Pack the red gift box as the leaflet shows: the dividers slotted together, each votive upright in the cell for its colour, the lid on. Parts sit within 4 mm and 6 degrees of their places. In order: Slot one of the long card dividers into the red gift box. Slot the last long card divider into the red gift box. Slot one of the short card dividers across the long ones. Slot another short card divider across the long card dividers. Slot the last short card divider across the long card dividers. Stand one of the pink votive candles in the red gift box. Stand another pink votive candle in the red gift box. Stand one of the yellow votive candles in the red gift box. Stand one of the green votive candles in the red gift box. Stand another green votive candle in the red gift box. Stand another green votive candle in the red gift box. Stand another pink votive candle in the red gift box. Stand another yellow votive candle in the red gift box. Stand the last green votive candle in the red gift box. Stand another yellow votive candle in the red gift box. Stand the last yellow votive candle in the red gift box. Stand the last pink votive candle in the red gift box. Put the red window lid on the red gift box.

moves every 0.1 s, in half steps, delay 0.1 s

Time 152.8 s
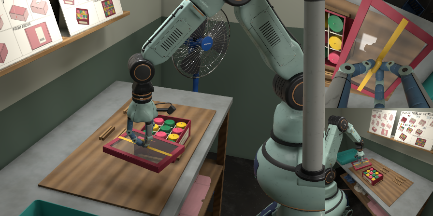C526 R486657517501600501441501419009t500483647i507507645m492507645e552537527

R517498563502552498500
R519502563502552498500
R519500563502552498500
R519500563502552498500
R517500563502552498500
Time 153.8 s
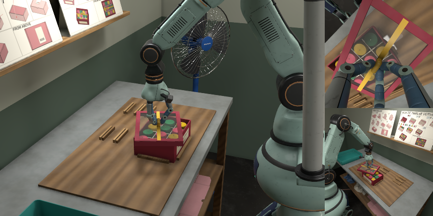C526 R496656552505600499400505505009t500483647i507507645m492507645e556535540

R517504557500544496500
R514504547500528498500
R508502531502514500500i496494497
R503500514
hold
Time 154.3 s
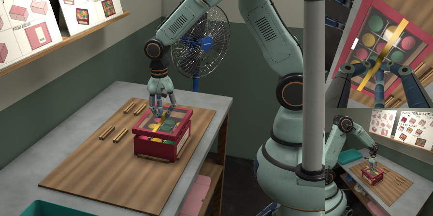C526 R499657564506600498406506533009t500483647i507507645m492507645e557536544

R500500500
hold
R500502498500500502500
R500506496500500504500
R502510494502498504500
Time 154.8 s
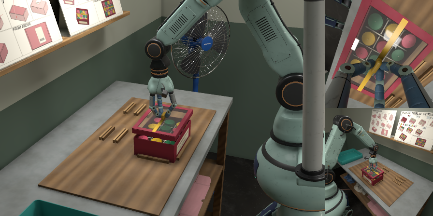C526 R499658564505600498406505533009t500483647i507507645m492507644e557536544

R502512494502498504500
R502512496500500504500
R502512498
R502512500
R498510502
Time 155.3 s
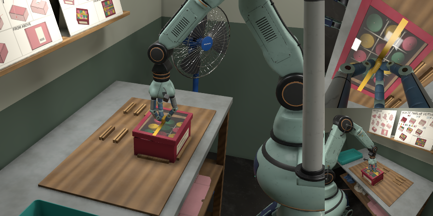C526 R500661563502600499406502533009t500483647i507506645m492507644e556536544

R498506504
R498504506
R498504504
R498506502
R498508502498500498500
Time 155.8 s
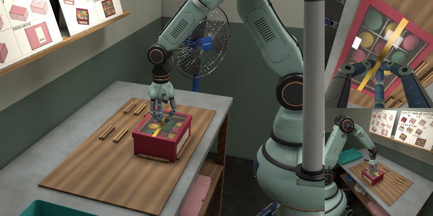C526 R499663564502600499406502533009t500483647i507506645m492507644e555537545

R498512502
R498514500496500498500m503495498
R500512500496500496500
R500512500496500496500
R500512500
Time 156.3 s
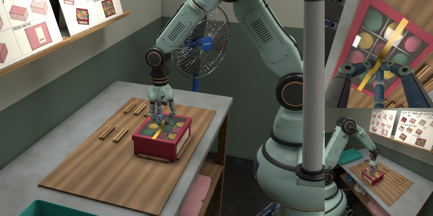C526 R499666564505600495406506533009t500483647i507506645m492506645e552540546

R500508500
R500504500
R500502500
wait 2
Rt500504498i498497498m501498499
Rt500499500i499500500m500500501
R500500500t500498500i502501500m498501500
R502496500t500496500i504502500m496502500
R502482500t500490499i514506500m488506500
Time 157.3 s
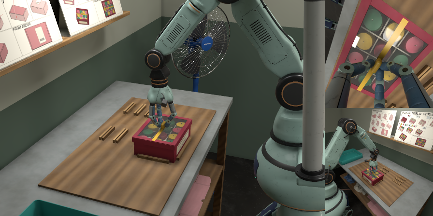C526 R499667564505600495406506533012t500481647i508507645m491507645e551540547

R502462500t500478499i524512501m477512501
R506438498t500470500i531516501m469516502
R510424495t500476500i527515501m472515501
R516418495t500486500
R518420495i509505500
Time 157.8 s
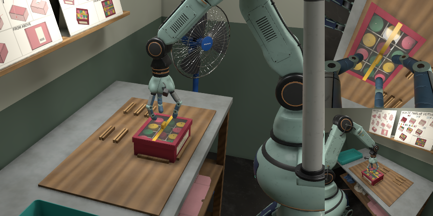C526 R501653563505600495406506533079t500450647i540524647m460524647e562533543

R516436495
R510458495
R504480498498500498500i501500500
hold
R500500500
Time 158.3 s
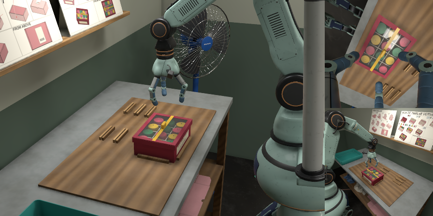C526 R504640562505600495406506533090t500447647i545527647m455527646e568529540

hold
hold
hold
hold
hold
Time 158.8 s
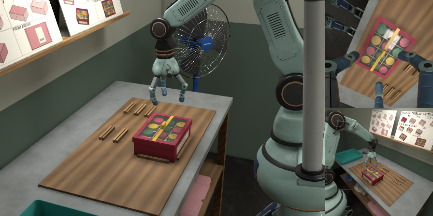C526 R504640562505600495406507532090t500447647i546526647m455527646e568529540

hold
hold
hold
hold
hold
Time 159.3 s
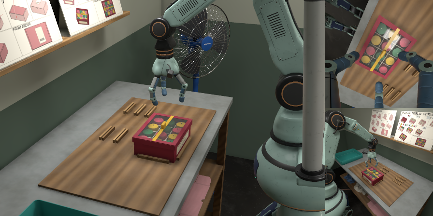C526 R504640562505600495406507532090t500447647i546526647m455527646e568529540

done
